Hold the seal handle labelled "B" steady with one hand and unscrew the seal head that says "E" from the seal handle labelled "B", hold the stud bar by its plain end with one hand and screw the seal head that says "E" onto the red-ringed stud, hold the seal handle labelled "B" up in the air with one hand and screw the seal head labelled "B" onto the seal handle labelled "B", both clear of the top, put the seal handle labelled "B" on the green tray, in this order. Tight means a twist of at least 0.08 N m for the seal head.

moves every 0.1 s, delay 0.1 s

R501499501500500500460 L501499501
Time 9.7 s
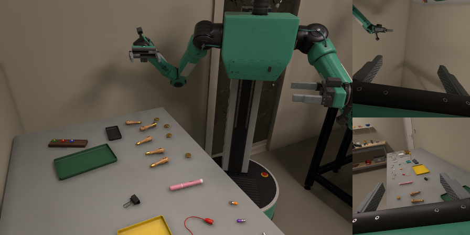C529 R466578528520510402402494480110e504635632 L591574432406506534466496406110e686620479

R501503500501498502460
R501508498502495506460
R500517494503490512466
R500527490504484519500
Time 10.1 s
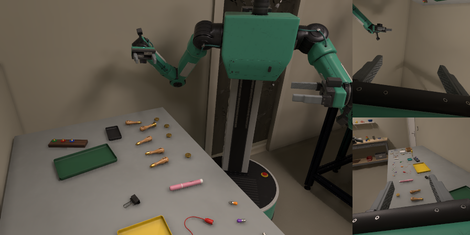C529 R466581527525514404405487473055e501635630 L591574432406506534466496406110e686620479

R500535488505479523500
R500539487505475525500
R500539488504474524500
R500539488502473523500
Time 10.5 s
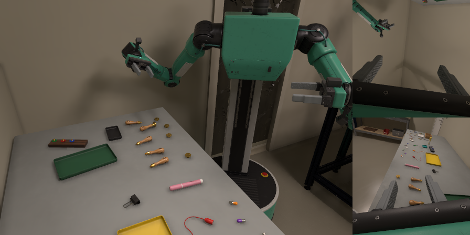C529 R466597521548532418428461443056e489632625 L591574431406507534466496406110e686620479

R500539489501472522500
R499538490501471521500
R499536492502473521500
R499534494504476521500e467478489
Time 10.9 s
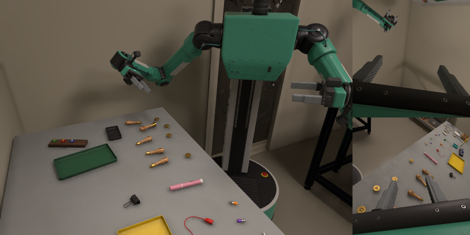C529 R465615516565553445477445419056e476627618 L591574431406507534466496406110e686620479

R499533497508479522500
R499531499510482523500
R499529500511483523500
R498529500512483523500
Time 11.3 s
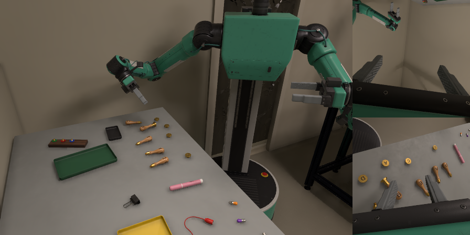C529 R464629515555579472517457411056e464616615 L591574432406507534466496406110e686620479

R497528501513482522500
R497527501514481520500
R497526501514481519500
R497524500514482517500
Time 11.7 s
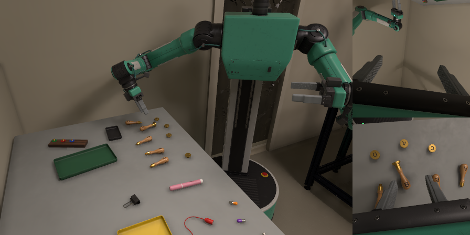C529 R463640514536593498546481413056e451602607 L591574431406507534466496406110e686620479

R497519501511485514500
R498513501508489510500
R499506502504494505500
R500501502502498502500
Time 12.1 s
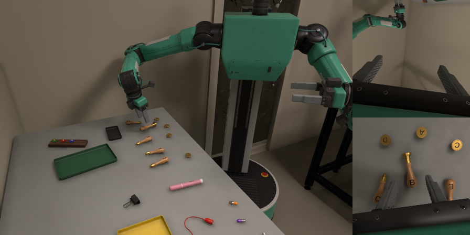C529 R462646514521597516562500421056e444590599 L591574431406507534466496406110e686620479

R501499501
hold
R501499501500500500485
R501501501
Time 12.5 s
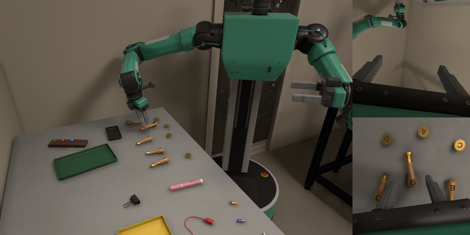C529 R462646514520597516562500421055e443590598 L591574431406507534466496406110e686620479

R500505500
R498510499499501500500
R497515498
R498518499
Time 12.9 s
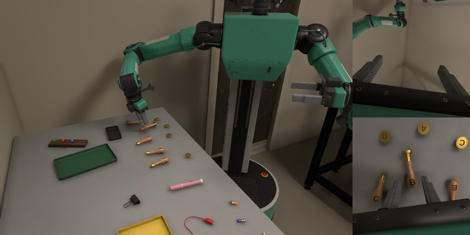C529 R461651514521597516561500421041e444591598 L591574431406507534466496406110e686620479

R499517499
R501514500
R501512500
R501509500
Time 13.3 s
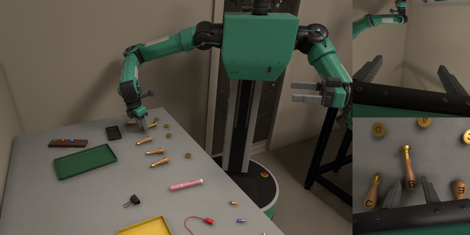C529 R460658513521597516561500421041e444592597 L591574432406507534466496406110e686620479

R501506501
R501503501
hold
hold
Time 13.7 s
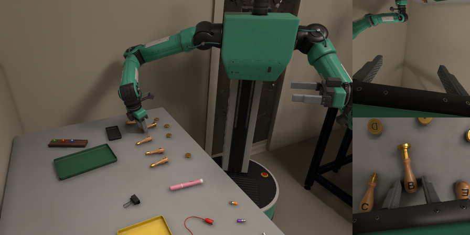C529 R460659513521597516561500421041e444593597 L591574432406507534466496406110e686620479

R501498501500500500460
hold
hold
hold
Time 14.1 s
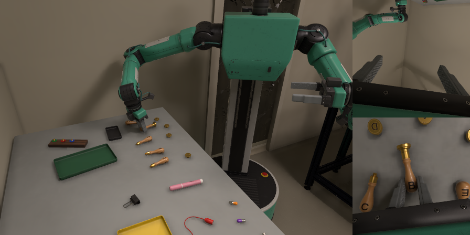C529 R460659513521597516561500421023e444593597 L591574431406507534466496406110e686620479

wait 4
R501498502
R502498502
R502498502
hold
hold
R501494501 L495503504495501501460
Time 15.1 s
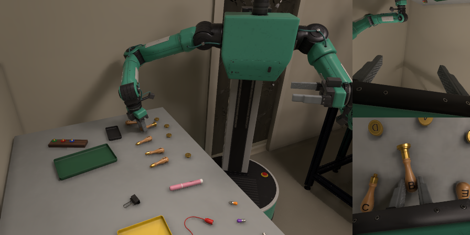C529 R461659513521597516561500421023e444593597 L591574431406507534466496406110e686620479

R501488501 L486507507490501501460
R502480500499501500500 L472514512482503502460
R503474497498503499500 L462520517474504504463
R508472490496509498500 L455524520469505505500
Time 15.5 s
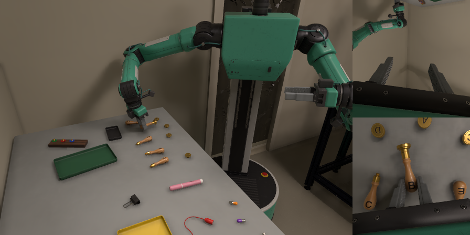C529 R461652513521597514560498420023e444591598 L580580436407512535463472411045e680623478

R515474482494515497500 L452526521467506504500
R523478474491522495500 L451526521467508504500
R527482468489526493500 L452526520468508505500
R529483464489528491500 L452526520468509505500
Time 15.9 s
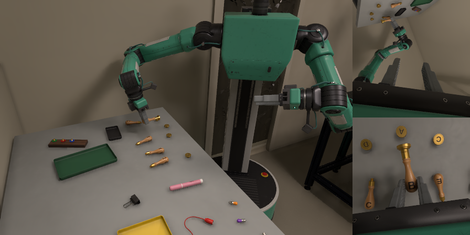C529 R469643502529596495534485407023e446596598 L559591444410523536458433438044e668626479

R529483463489528489500 L452526521467510505500
R529483464489528487500 L452526521468511505500e465500501
R530483464489527485500 L451526521468512505500e464500502
R530482464489526484500 L451526521469513505500
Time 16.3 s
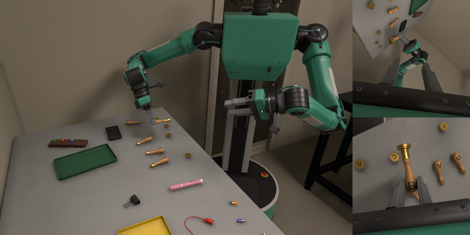C529 R479638489537589472497471404023e450607596 L541601451413532537457413475044e654626479

R529482464490525483500 L452526520469513505500
R527482466491524482500e522537488 L455524519471513505500
R524483470492521483500 L459522517473513504500
R518487478494515487500 L469516513480510503500
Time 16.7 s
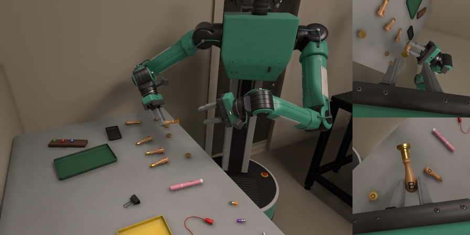C529 R491630473543572445453465419023e459621591 L519613459418544537464410527044e640624479

R513491486496509491500 L480510509486507502500
R507495494497504495500 L492504505
L498501502
L501499501
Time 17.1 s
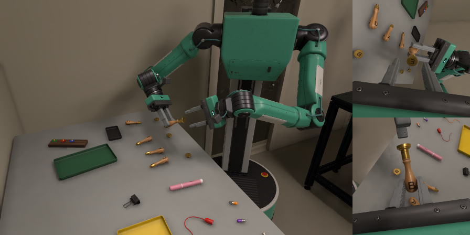C529 R494628469544565438444466425023e462625590 L513616461420547537468414540044e636622479

hold
hold
hold
L502498501
L503498501
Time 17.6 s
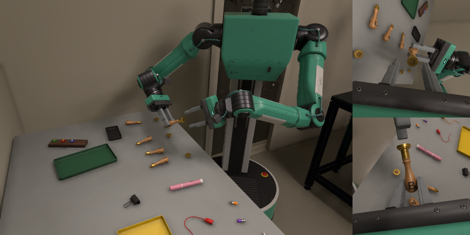C529 R494628469544565438444466425023e462625590 L513616462420547537468414540044e636622479

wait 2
L501498501
hold
L500499502499500500491
L498500504
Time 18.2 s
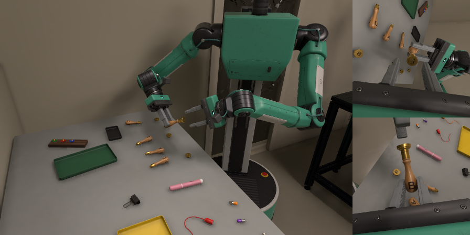C529 R494628469544565438444466424023e462625590 L513616462420547536468414540036e637622479

L495501506499499501500
L492503508
L491504508500499500500
L492504506500499500500
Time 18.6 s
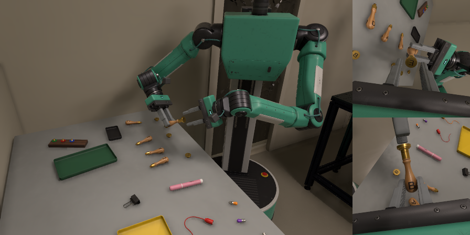C529 R494628469544565438444466424023e462625590 L509617464419547535468414540035e635623480

L494503504
L496502504
hold
hold
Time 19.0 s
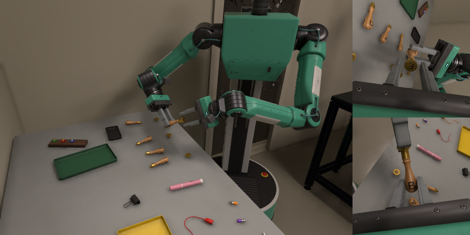C529 R494628469544565438444466424023e462625590 L507619465419547535468414540035e633623481

L501499501500500500465
hold
hold
hold
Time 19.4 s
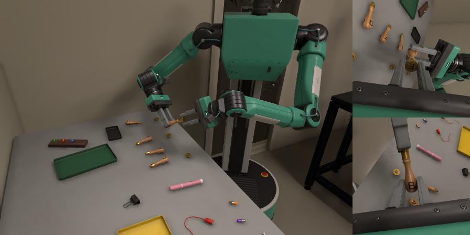C529 R494628469544565438444466424023e462625590 L507619465419547535467414540024e633623481

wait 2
L501498501519488492500e495503505
L501498500539477483500
L501498500549471479500
L501499500550471479500e492506508
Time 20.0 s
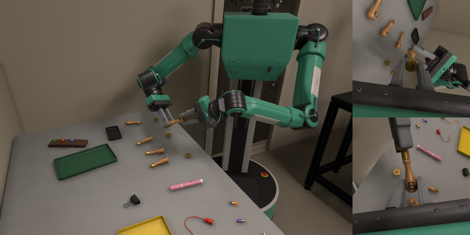C529 R494628469544565438444466425023e462625590 L507618465419547535450414500024e632625483

L501498501549471479500
L501498501549471479500
L501498501550470478500e491505510
L502499500550471479500
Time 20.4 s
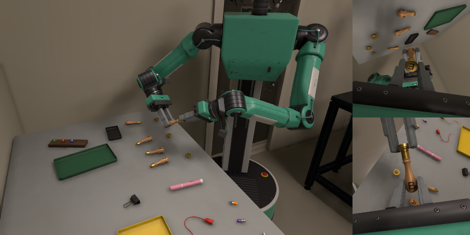C529 R494628469544565438444466425023e462625590 L507618465419547534447467422024e629627486

L501499500549471479500
L501499500549471479500e490505510
L502498501550471478500
L502498501549471479500e495502505
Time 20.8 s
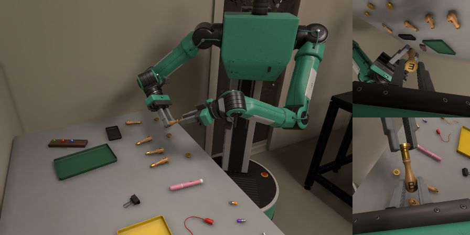C529 R494628469544565438444466425023e462625590 L507619465419547535480533408024e625630490

L501498501549471479500e499499500
L502499500550471479500
L502498500550471479500e498500500
L502498501549471479500
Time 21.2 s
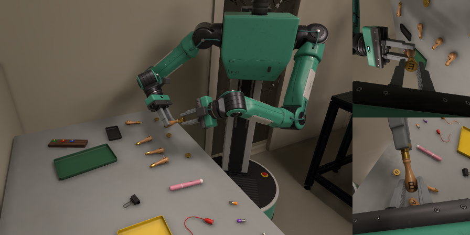C529 R494628469544565438444466424023e462625590 L507619465419547535534586463024e625630491

L502498501550470478500e497500502
L502498501550471479500e501498498
L502498501549471479500
L502498501549471479500e500499499
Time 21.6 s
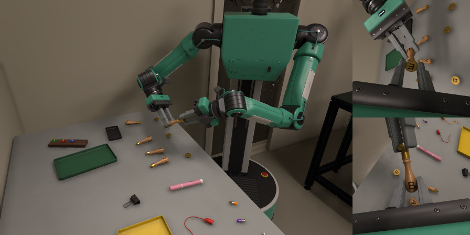C529 R494628469544565438444466424023e462625590 L507619465419547535559569543024e625630491

L502498501550470479500e500499499
L502498501549471479500
L502498501549471479500e500500499
L502498501547472480500
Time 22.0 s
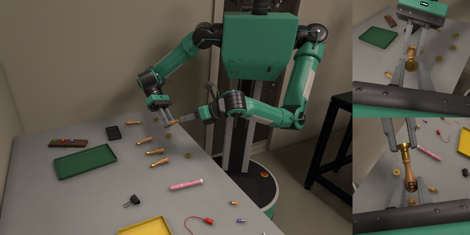C529 R494628469544565438444466424023e462625590 L508619465419547535539500592024e625630492

L502498500529483488500
L502498500512493496500
hold
hold
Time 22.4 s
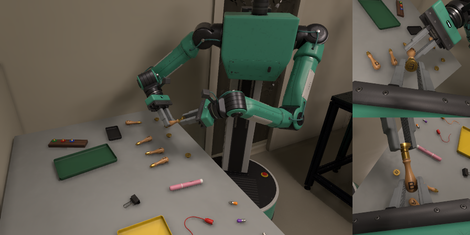C529 R494628469544565438444466425023e462625590 L508619465419547535524472593024e624631492

L502498501499500500510
L502498501499500500508
L501499501
hold
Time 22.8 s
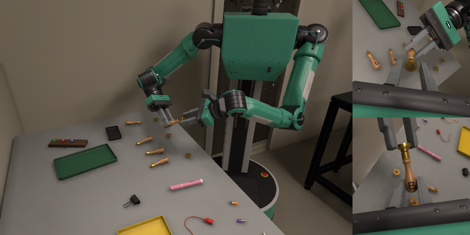C529 R494628469544566438444466424023e462625590 L508618465419547534523472593032e624631492

L501499501497502502500
L501499501480512509500
L501499501462522516500
L501499500453528521500
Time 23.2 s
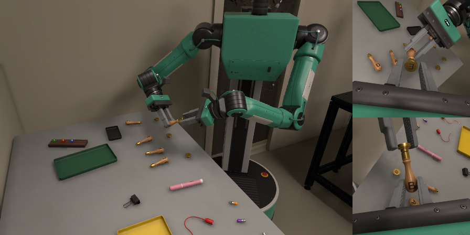C529 R494628470544565438444466424023e462625590 L507618465419547534535492593032e626629490

L501499501451529522500
L501499501450529522500
L502499501450529521500
L501499501451529521500e504494493
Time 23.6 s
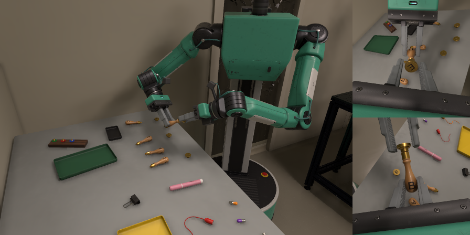C529 R494628469544565438444466424023e462625590 L507619465419547534558562552032e630627485

L501499501451529522500
L501499501451529522500
L501499500450529522500
L501499501450529522500
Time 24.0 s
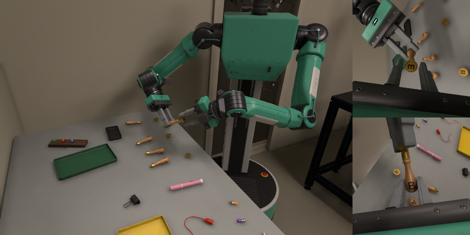C529 R494628469544565438444466424023e462625590 L507618465419547534535586463032e632624482

L501499501451529521500e502496496
L501499501450529522500
L501498501450530522500
L502499501450529522500
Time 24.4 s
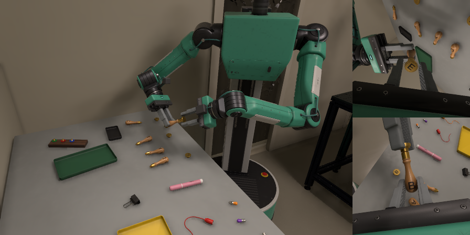C529 R494628469544565438444466424023e462625590 L507619465419547534492550413032e634622480

L502499501451529521500
L502499501451529522500e501497497
L501498501451529521500
L501499501451529521500
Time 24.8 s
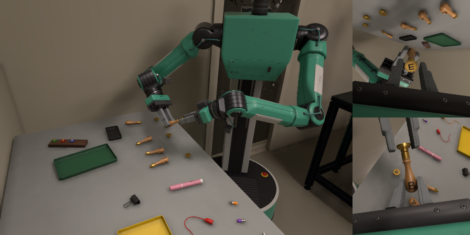C529 R494628469544565438444466424023e462625590 L507619465419547534448466422032e636621478

L501498500451529521500
L502499500450530522500e500498498
L501499501451529522500
L501499502451529522500
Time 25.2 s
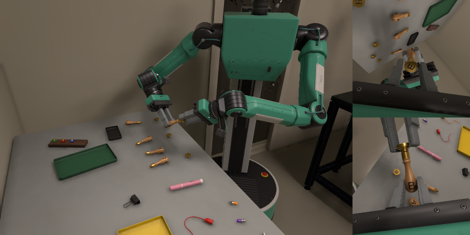C529 R494628469544565438444466424023e462625590 L507619465419547535447416490032e636619476

L501499501454527520482
L502499500470518513500
L502499501488507505500
hold
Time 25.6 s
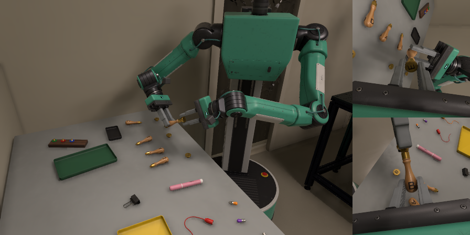C529 R494628469544565438444466425023e462625590 L507619465419547535468414540024e637618475

R501499501 L501499501503498499500
L501499501519489492500
L501499501538478484500e496503504
L501498501547472479500
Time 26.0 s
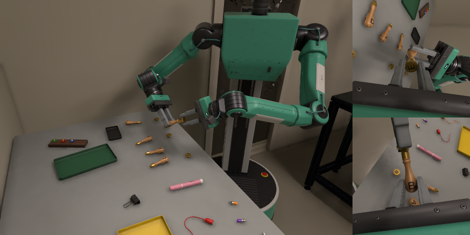C529 R494628469544565438444466424023e462625590 L507619465419547535458412521024e637619476

L502498501550471478500
L502498501549471479500
L501499501549471479500e495505505
L501498501549471479500
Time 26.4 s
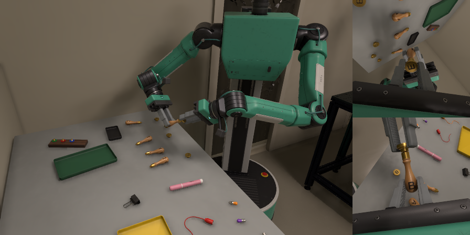C529 R494628469544565438444466424023e462625590 L508619465419547534442442443024e636620477

L501498501550471479500
L501498501549471479500
L502499501549471479500e495505506
L502499501549471479500
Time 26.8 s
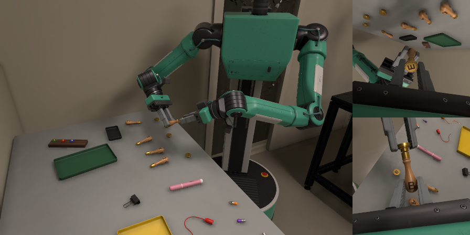C529 R494628469544565438444466425023e462625590 L507619465419547534468514406024e635622479

L501499501550471479500
L501498501550471478500
L501498501549471479500e494505507
L501498501549471479500
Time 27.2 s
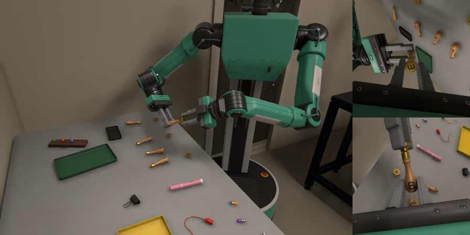C529 R494628469544565438444466425023e462625590 L508619465419547534524581446024e633624481

L501498501550471479500
L501499501550471479500
L502498501550470479500e492506509
L502498501549471479500
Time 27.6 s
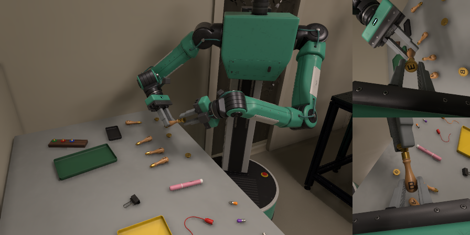C529 R494628469544565438444466424023e462625590 L508619465419547534556579524024e631626484

L501498501549471479500
L501499501549471479500
L501498500550471479500e490506510
L501498501550471479500
